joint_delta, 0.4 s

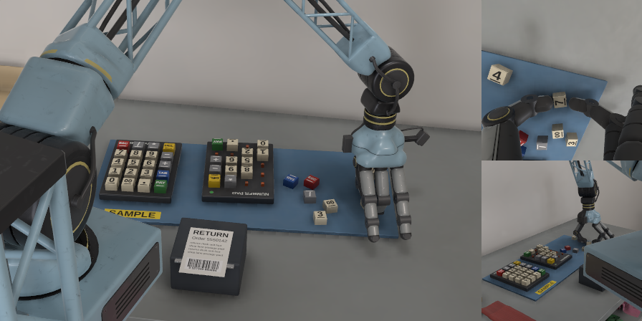R joints -4 64 -38 91 45 45 95, 717 -274 21, -7 -4 -100, -84 -54 9, 26, tips 0 -27 158, 30 124 157, 0 22 161, -30 125 157. Torso joints 581. Camera -520 -524 998, 75 32 -58, 41 -91 3

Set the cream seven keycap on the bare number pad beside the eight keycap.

R500501501500501499500477t500504500i500499500m500491499r500500500
